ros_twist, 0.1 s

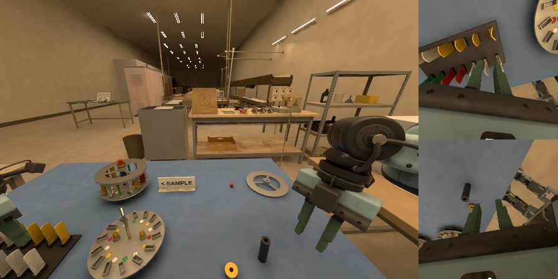R 413 -217 155, -12 24 -96, -87 -49 -1, 28. L 471 423 112, 8 -5 -100, -50 -86 1, 22. Base. Camera 228 -4 434, 94 -4 -35, -5 -100 0

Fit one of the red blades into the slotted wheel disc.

right_twist: {linear: {x: 0.000, y: 0.000, z: 0.000}, angular: {x: 0.00, y: 0.00, z: 0.00}}
right_gripper: {position: 0.028}
left_twist: {linear: {x: -0.046, y: 0.214, z: 0.007}, angular: {x: 0.05, y: 0.21, z: 1.24}}
left_gripper: {position: 0.022}
cmd_vel: {linear: {x: 0.000, y: 0.000}, angular: {z: 0.00}}
